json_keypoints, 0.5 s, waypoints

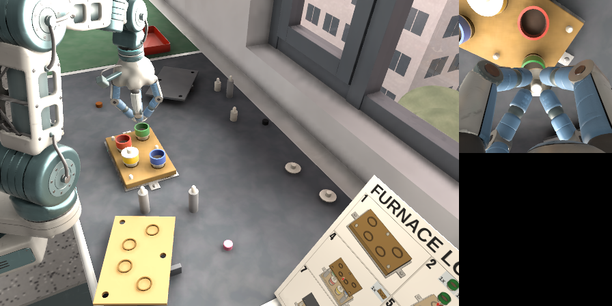R 454 143 104, 2 1 -100, 29 96 1, 21, tips 0 -19 157, 20 0 157, 0 21 158, -20 0 158. Base. Camera 245 -673 667, 40 65 -64, 88 -48 6
{"arm": {"points": [452.5, 142.5, 224.2, 448.4, 123.7, 104.0, 460.2, 163.2, 104.5], "thumb": [0.0, -18.8, 156.9], "index": [20.4, 0.0, 157.3], "middle": [0.0, 21.4, 157.5], "ring": [-19.8, 0.0, 157.6]}, "base": [0.0, 0.0, 0.000]}

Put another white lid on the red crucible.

{"arm": {"points": [396.9, 109.0, 216.8, 392.6, 97.0, 96.8, 400.3, 122.0, 96.9], "thumb": [0.0, -8.4, 152.0], "index": [4.9, 0.0, 149.4], "middle": [0.0, 5.4, 149.5], "ring": [-3.8, 0.0, 149.1]}}
